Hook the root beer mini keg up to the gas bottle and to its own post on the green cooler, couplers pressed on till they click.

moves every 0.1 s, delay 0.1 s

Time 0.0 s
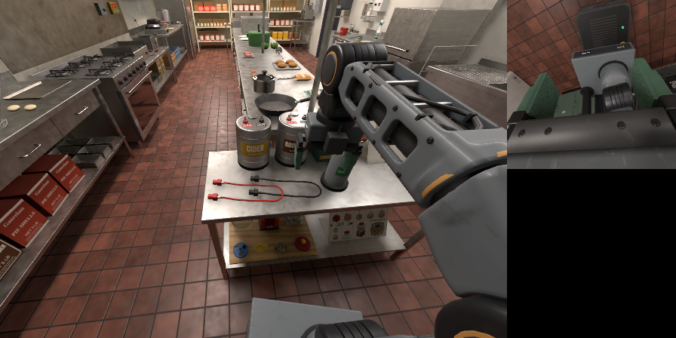C542 R535575330500600499599500490094e543543248

hold
B504500502
B514500507
B527500514
B539501521
B550501527
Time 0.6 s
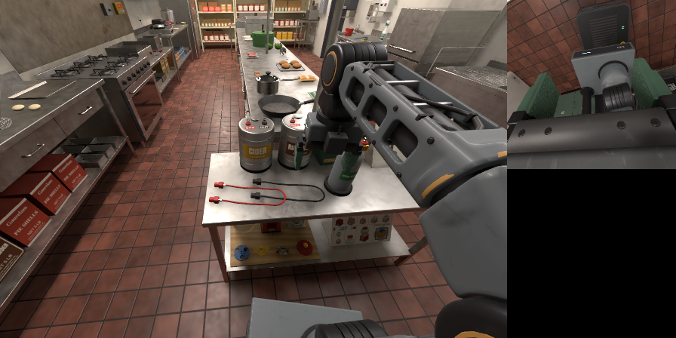C542 R535575330500600500599500490094e543543249

B558502531
B562502532
B563502533
B561502531
B555502528
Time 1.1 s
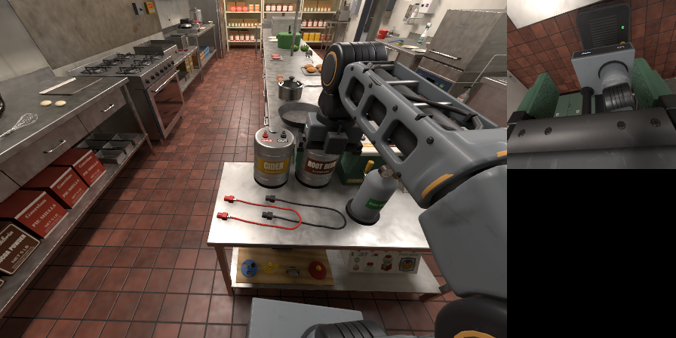C542 R535575330500600499599500490094e543543248

B546501523
B535501516
B522500511
B510500504
hold
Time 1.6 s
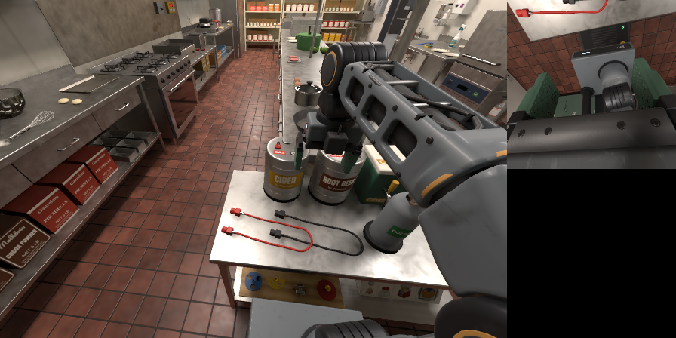C542 R535575330500600499599500490094e543543248

hold
hold
hold
R500499500
R500494500e500494500
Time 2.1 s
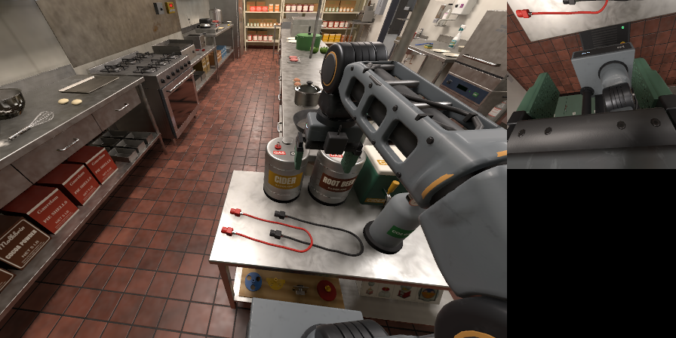C542 R535575330500600499599500490094e543543248

R500486500e500486500
R500479500e500480500
R500474500e500479501
R500475500e500479501
R500478500e500479500
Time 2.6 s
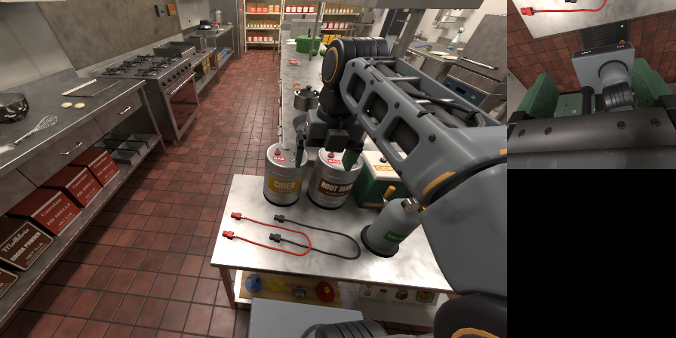C542 R535573330500600499599500490094e543543249

R500480500e500479500
R500484500e500479499
R500492500e500485498
hold
hold
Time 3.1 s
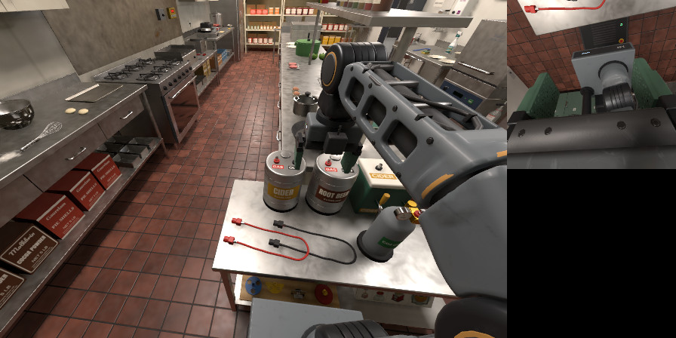C542 R535576330500600499599500490094e543543248

hold
hold
R498504501499502501464
R495510503498505503500
R489519506497508506500
R485527508496512508500
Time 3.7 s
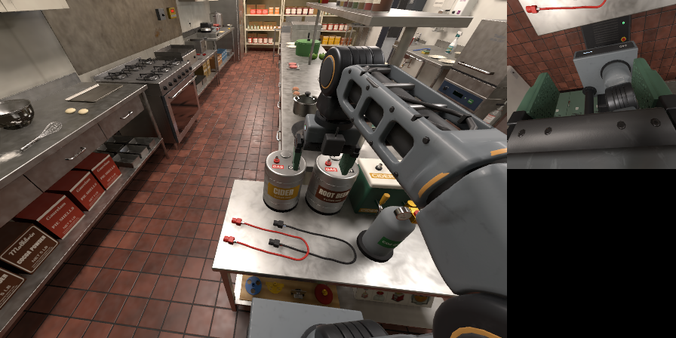C542 R533578331497600498599503485094e543543250

R482532510495514509500
R481534510494515510500
R480534510495515511500
R480534511495516511500
R480535511494516511500
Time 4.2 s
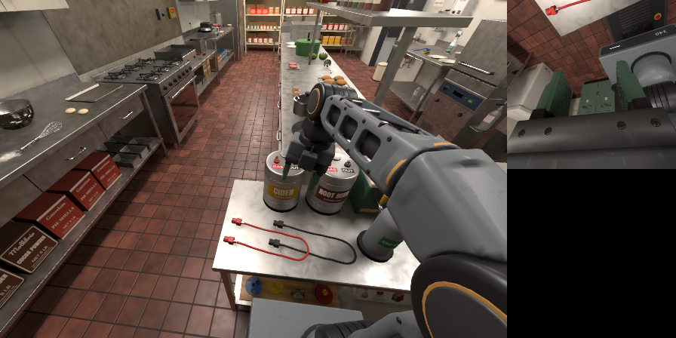C542 R523596336478597491590517459058e542543258

R480534511494515510500
R480534511495515510500
R480534511495516510500
R480534512495516510500
R479534512494516510500
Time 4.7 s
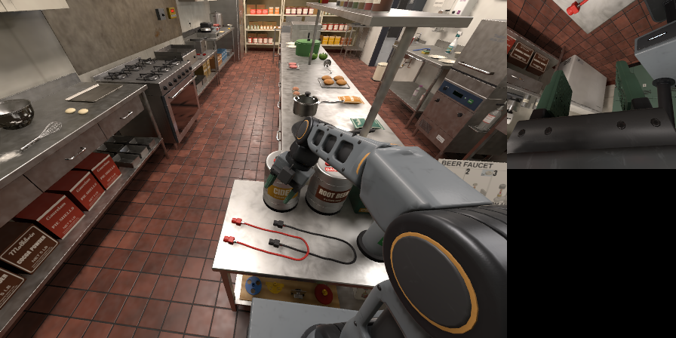C542 R512614342458590490570525433058e541544268

R479534512494516510500
R479534513494516510500
R480534513495516510500
R480533513495516509500
R480533513494516509500
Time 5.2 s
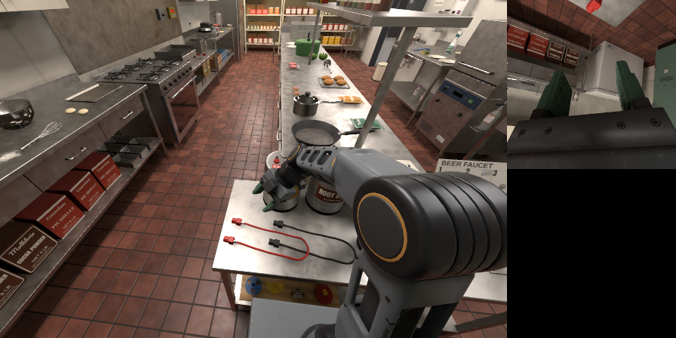C542 R501632348441580495542526413058e540548281

R480533514494516509500
R481533514494515509500
R481532514493515509500
R480532514493516509500
R480532515493517509500
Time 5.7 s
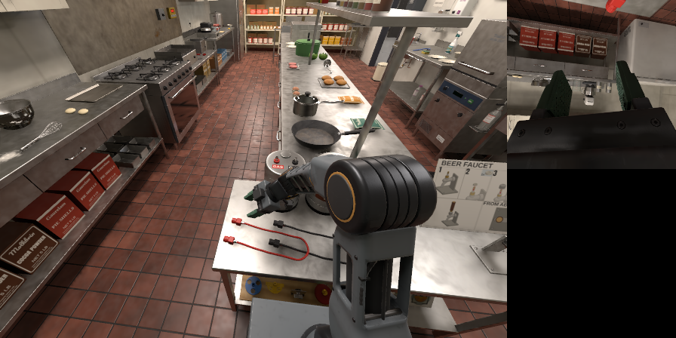C542 R491650356429570504511518402058e536556297

R482531515494516508500
R482531515494515508500
R483530515494515508500
R485527513494514507500
R488519510496511506500
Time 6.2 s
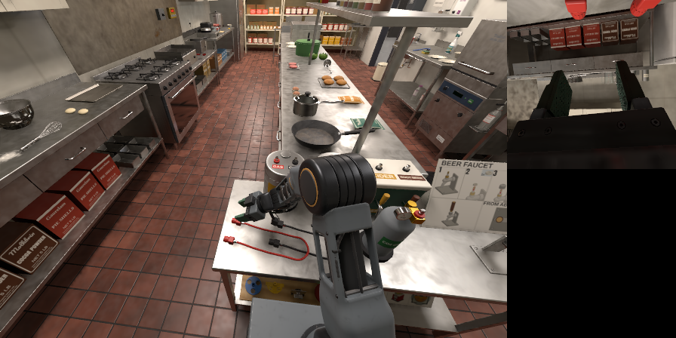C542 R481666363422560518481504402058e530567310

R492512507498507504500
hold
R499501501
R500500500
hold
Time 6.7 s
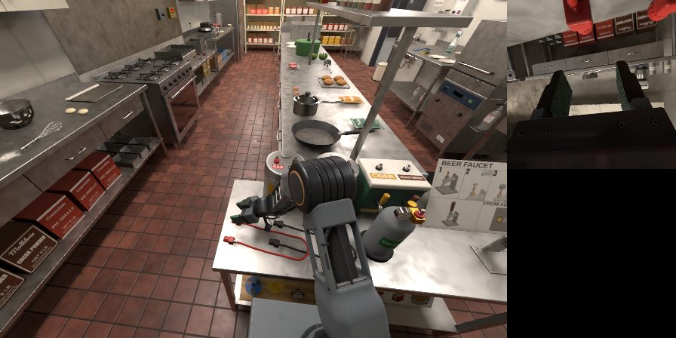C542 R479671366421557523473500404058e529570312

hold
hold
hold
R500499501
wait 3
R500508500499500500488
R499517500
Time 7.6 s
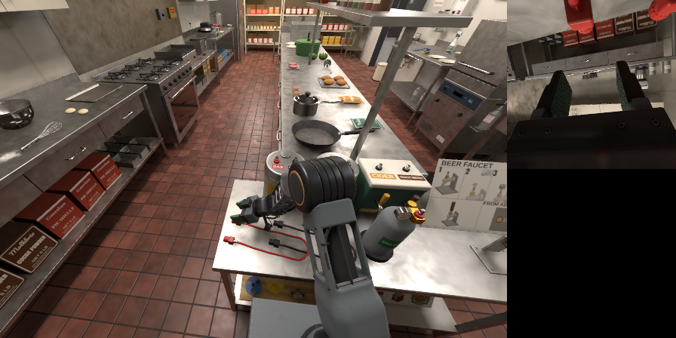C542 R479671366421557522473500404058e529571313

R499528500499500500500
R499532500499500500500
R500527500
R500518500
R500508500
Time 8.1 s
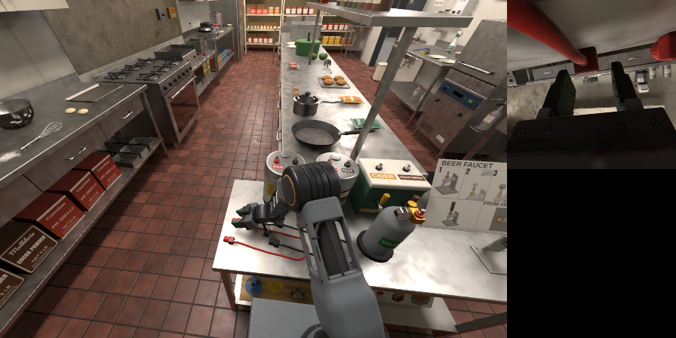C542 R478685366421558521473498404046e527580320

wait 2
R500500500500500500460
R500500500500500500460
R500500500500500500460
hold
R501500500500500500460
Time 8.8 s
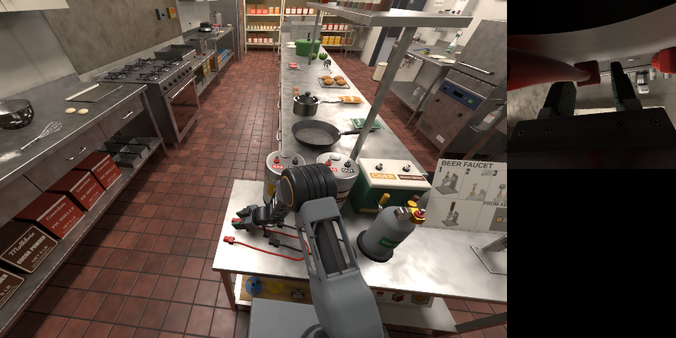C542 R478686366421558521473499404038e527581320

R501500500500500500466
hold
hold
R501499499
R505495498501499498500
R512490497502498496500
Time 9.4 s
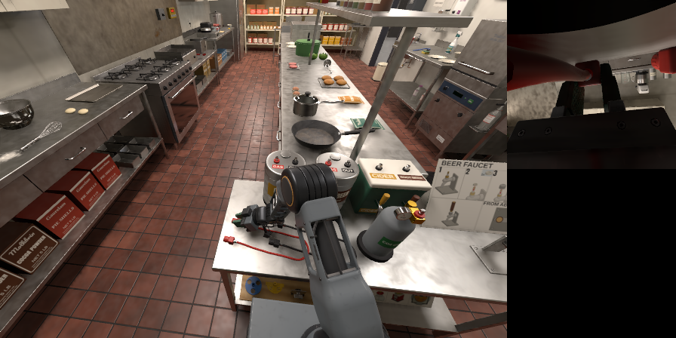C542 R479686366421558521473499404024e527580320

R523481494503496493500
R533473492504494490500
R539468489504493488500
R542466488504493487500
R543465488504493486500
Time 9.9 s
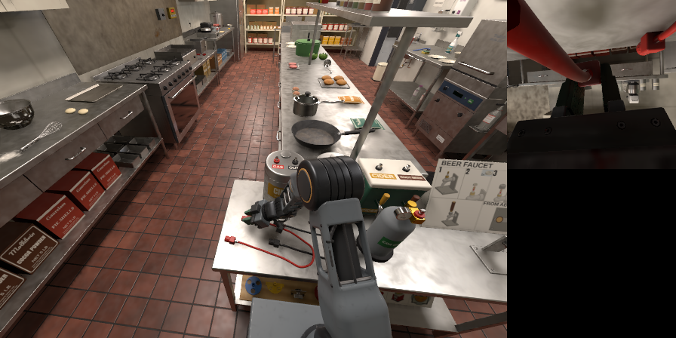C542 R494673362430569519482509402024e536564308

R543466488504493485500
R544466487504493485500
R544466486504493485500
R545465487504493485500
R544466487503493484500
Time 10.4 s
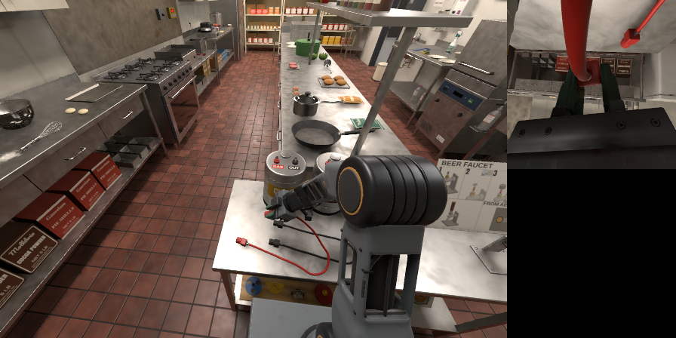C542 R517655355447583518499520402024e543550287

R544466486503493484500
R545467486503493484500
R546467486503493484500
R546468486503494483500
R547468486502494483500
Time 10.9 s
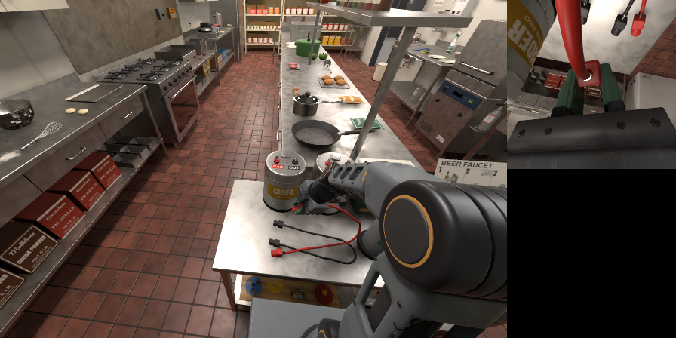C542 R540638348470593519517525405024e545544267

R548469486502494482500
R550470486502495482500
R550471485502495482500
R551472485502495482500
R551473485502495481500
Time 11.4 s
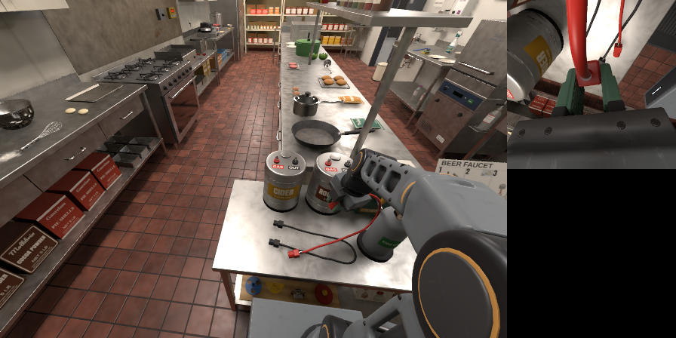C542 R566622340497598522534522408024e542543254

R553475485501495480500
R554478485501496480500
R556481486501497480500
R556483486501497480500
R554487486501497481500
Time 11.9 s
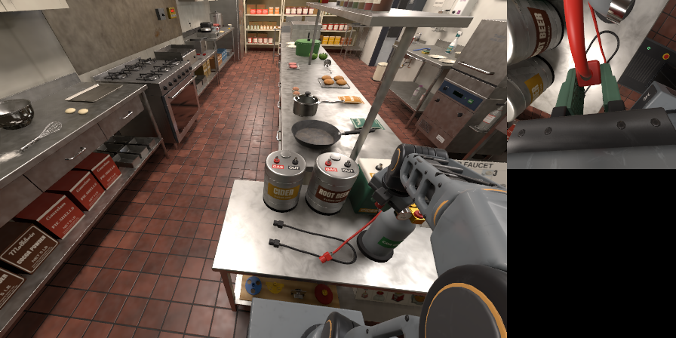C542 R594611333527593526546511412024e539543249

R550491488501498482500
R538495491500499486500
R525498495500500491500
R512499498501500495500
hold
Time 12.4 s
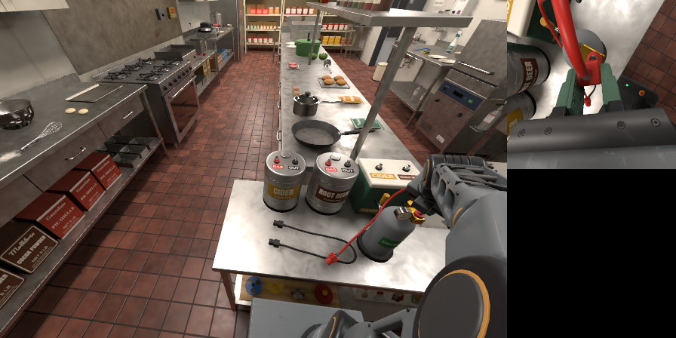C542 R614608328547584527550500413024e539543251

R501499500
hold
hold
R500500500
R500502501
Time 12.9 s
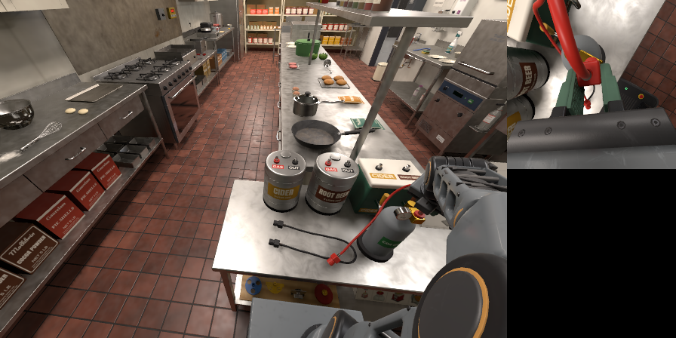C542 R614608328548583528550500413024e539543251

R502504502500500499500
R502504502
R502504503
R502504503
R502505502
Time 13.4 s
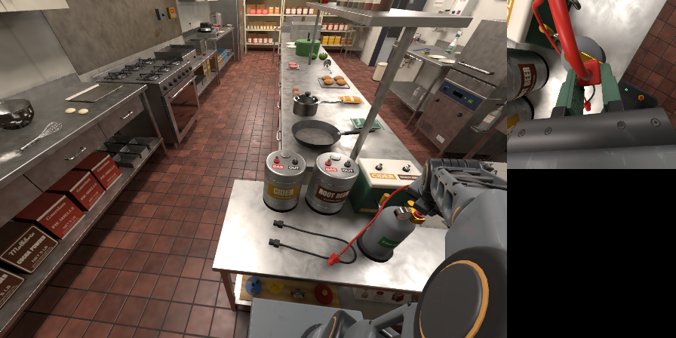C542 R615610329548583528550500414024e541543252

R501505501
R500505500
R500505500
R500506500
R500508500
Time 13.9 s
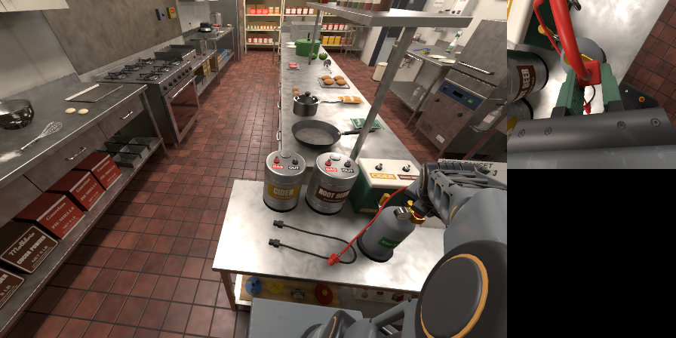C542 R615612330549582528550500414024e541543253

R499508500
R499508499
R499509500
R499508500
R499510500
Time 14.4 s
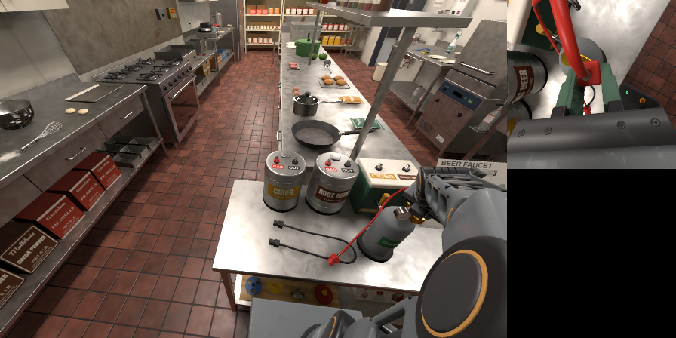C542 R616615330550582529550500414024e542543254

R500512500
R500513500
R500514500
R500514500
R500516500
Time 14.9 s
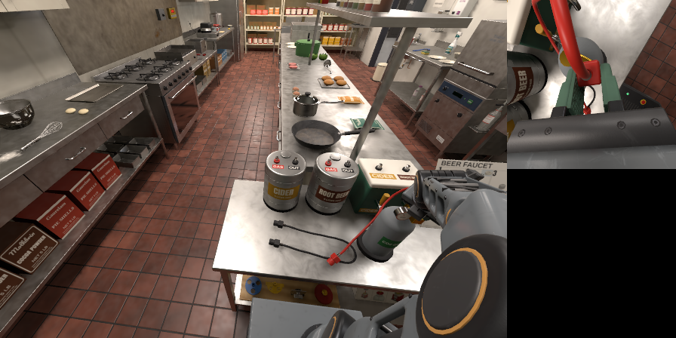C542 R616616330551581530550500414024e542543255

R501501501500500500500
R500501501499500502500
hold
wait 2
R500501500500500500500
R500501500499500501500
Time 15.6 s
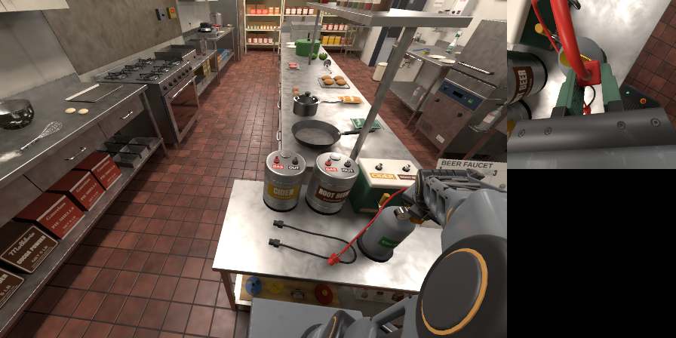C542 R616616330550582529550500414024e542543254

R499499500
R499497499
hold
hold
R499499499
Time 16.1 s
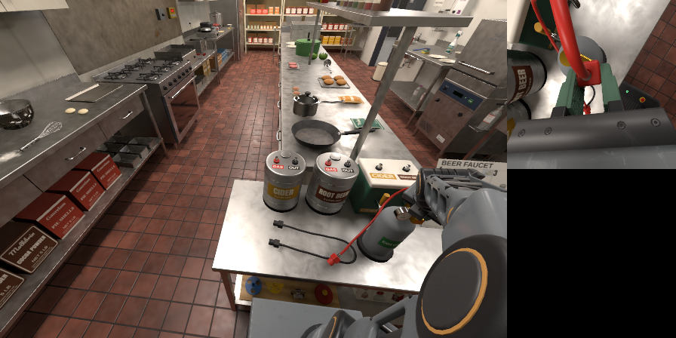C542 R616616330549582528550500414024e542543254

hold
hold
hold
R500499500
hold
hold
hold
R500500500500500500534
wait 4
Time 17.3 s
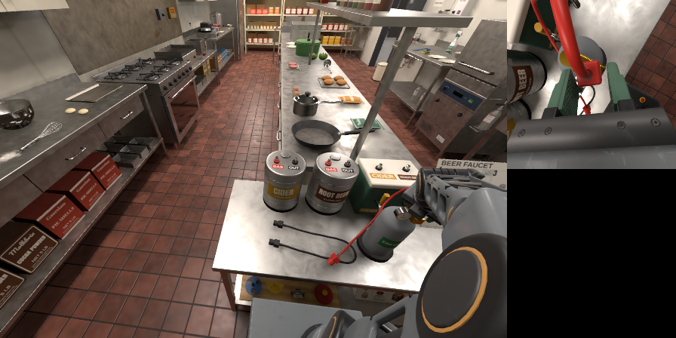C542 R616616330549583528550500414047e542543254

hold
hold
R496499498500500501500
R491498496499499503500
R482498494499497507500
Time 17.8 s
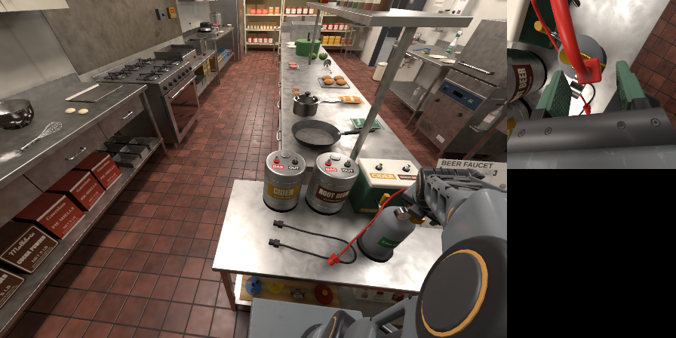C542 R614615329547584528551500414058e541543253

R473502491499495512500
R467508489498493515500
R465516489498492516500
R466525491498492517500
R468532491497493517500
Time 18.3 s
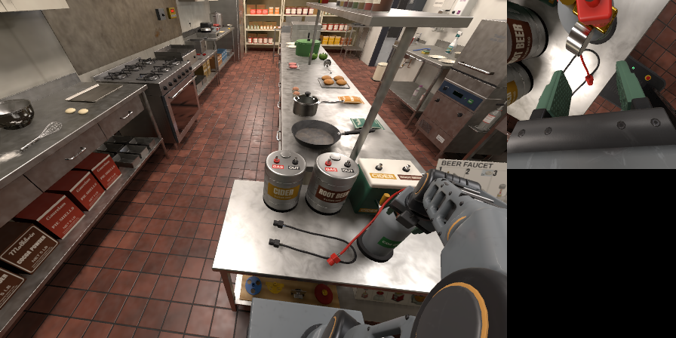C542 R598621324521593530559512420058e537544248

R469538492497493518500
R470542493497493517500
R472545494497493517500
R473547494497493517500
R474547493498493516500
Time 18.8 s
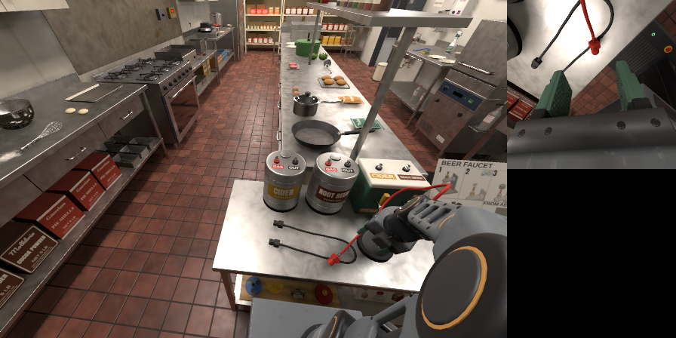C542 R582644320487596525563527427058e545543258

R475546493498493515500
R476545493497494515500
R478543493497494514500
R482533494498495511500
R487522495499497507500
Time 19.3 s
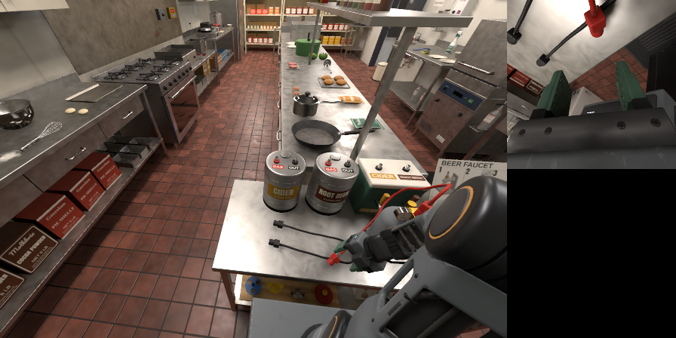C542 R570666316461590518562540433058e561548275

R493511497499499504500
hold
R500500500500500500500
hold
R500500500500500500488
R501503502
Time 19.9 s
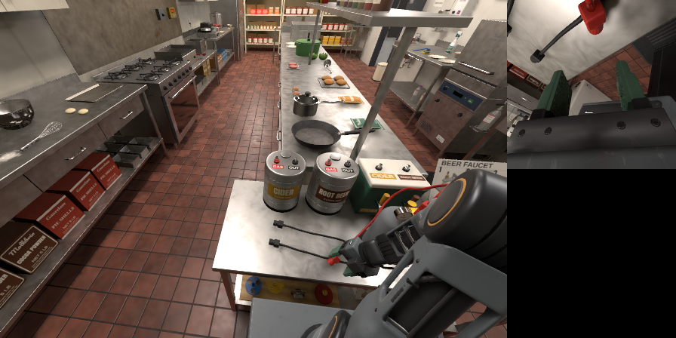C542 R568669316458589517561541433058e563549278

R502509504500499500500
R502518508
R503526512501499499500
R504529514
R504528514
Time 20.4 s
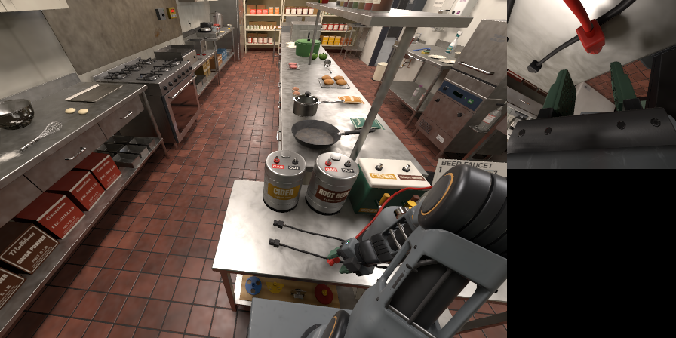C542 R569679321458589517563542434046e570556288

R503522511
R502514508
R502507504
hold
hold
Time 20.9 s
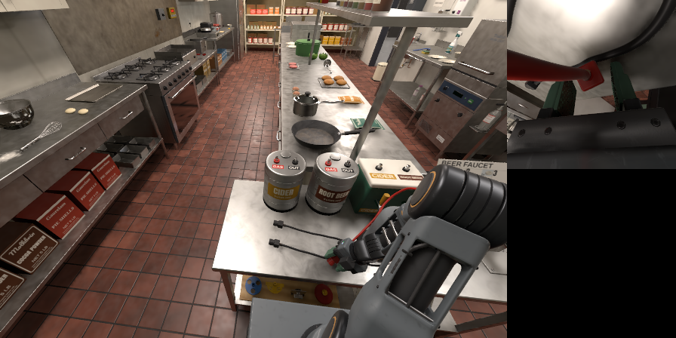C542 R570686324459589517563542434046e574562294

hold
hold
R500500500500500500460
R500500500500500500460
R500500500500500500460
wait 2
R500500500500500500463
hold
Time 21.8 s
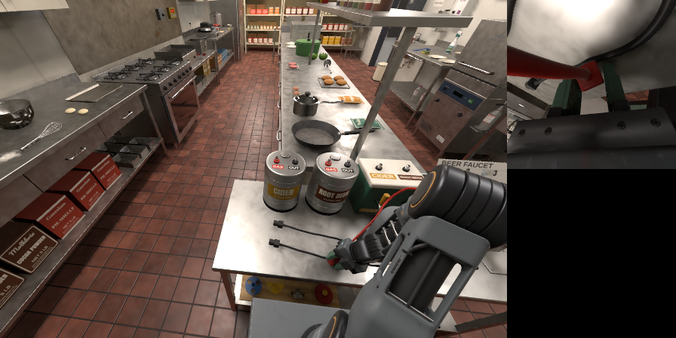C542 R570686324459589517563542434030e574562294

hold
R499499501
R500494503501499499500
R500486507502498497500
R499475513503498493500
R499465518505498490500
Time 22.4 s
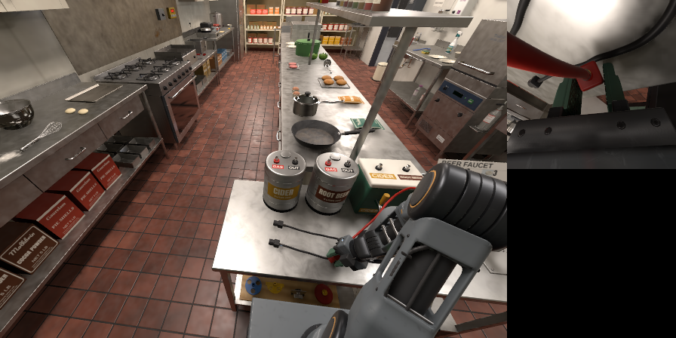C542 R570680327463591518566540436024e569557291

R499457522506497489500
R499454524506496488500
R498454526506496488500
R498454527507496488500
R498454528507497488500
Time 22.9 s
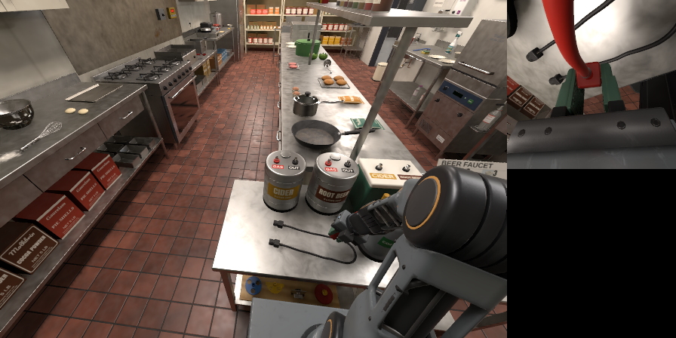C542 R570657340482594527578531445024e553547276

R498455529507497488500
R498457531507497488500
R499458533508497488500
R500460536509497488500
R500462539509497487500
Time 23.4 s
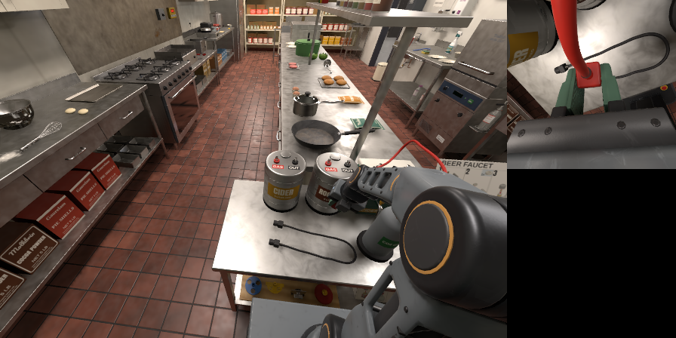C542 R569634357501592540586520453024e547544268

R501467542509497487500
R502471545509497488500
R504476548510497488500
R505481550510497488500
R506488548509497489500
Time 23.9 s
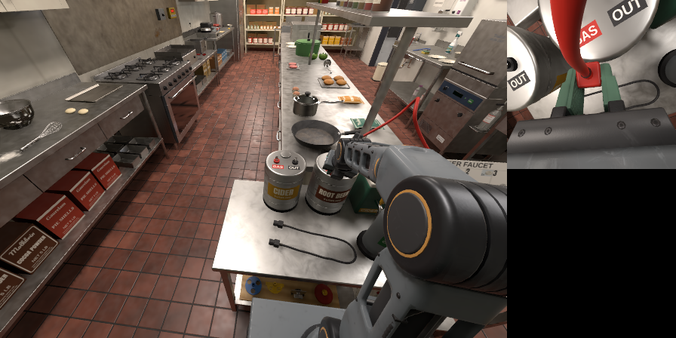C542 R570619381518582555591507460024e547546277

R507493543508498491500
R506497531506498493500
R504499518504499496500
R502500508
hold
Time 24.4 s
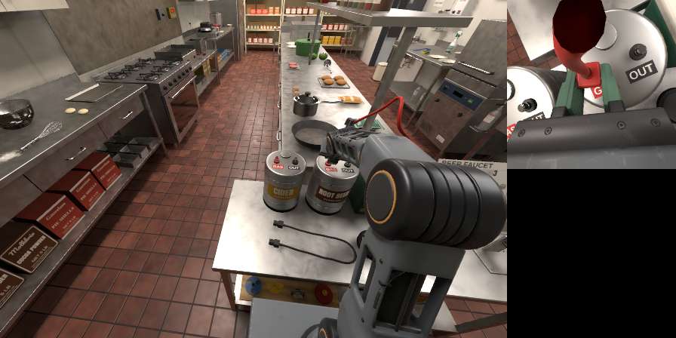C542 R572617396525574562593501462024e548550287

hold
R500500499500500499500
hold
hold
hold
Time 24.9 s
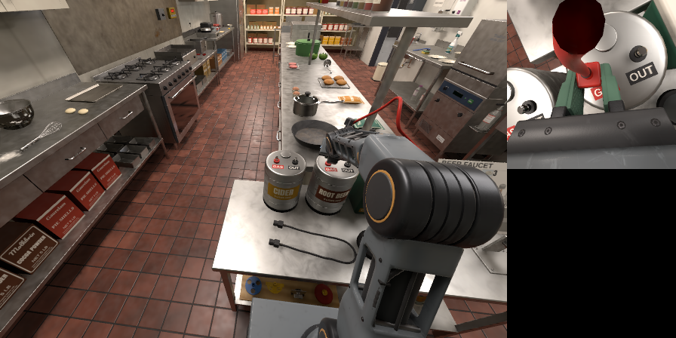C542 R572618396525574563593500462024e548550287

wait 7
R500502501
R500504502501500499500
R500505503
R500505502501500499500
R501505502
R501505502501500500500
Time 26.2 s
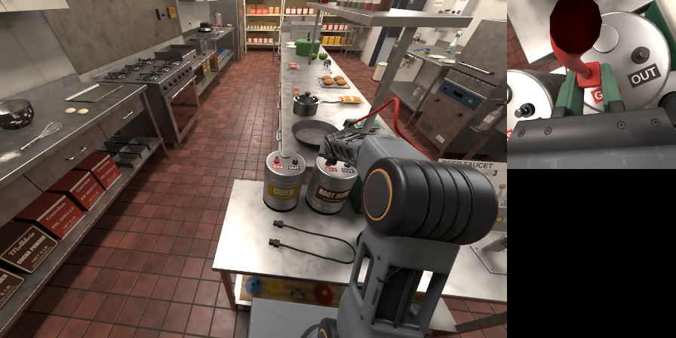C542 R573620397526573564593500462024e548551288

R500505501
R500506500
R500506499
R500508499
R499507499499500500500
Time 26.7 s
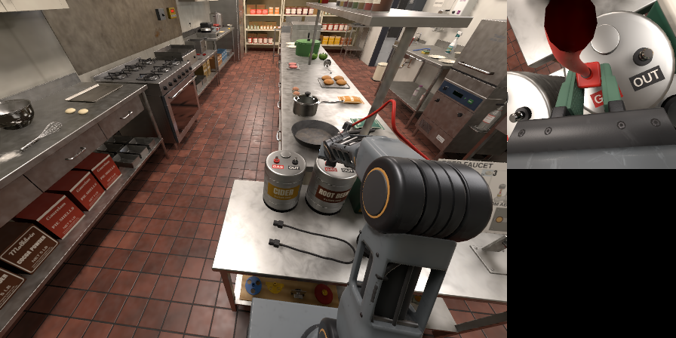C542 R573622397526572565593500462024e548551289

R499508499
R499510499
R499509499
R499510499
R499512499
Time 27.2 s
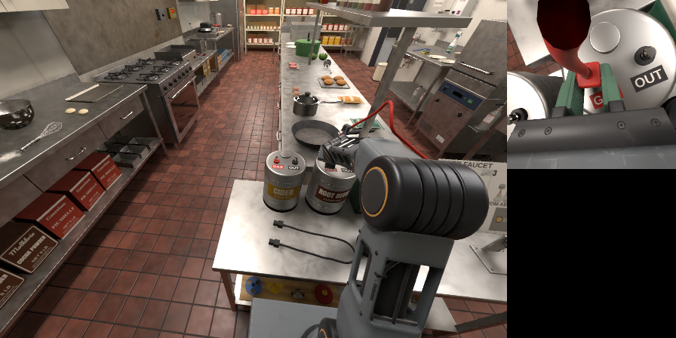C542 R573624398526571566593500462024e548552290

R499514500
R499516500
R500517500
R500516500
R500519500
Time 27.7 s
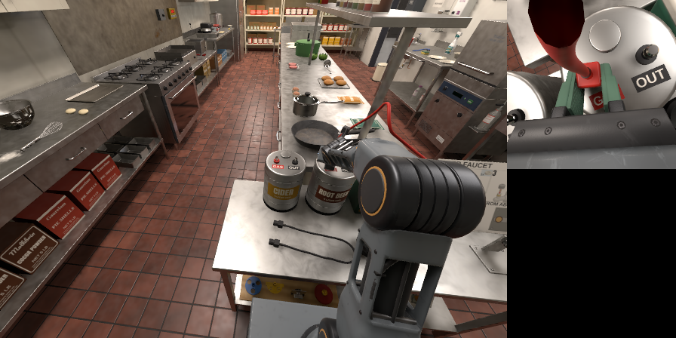C542 R573625398527570567593500462024e549552291

R500521500
R500501502499500500500
hold
hold
hold
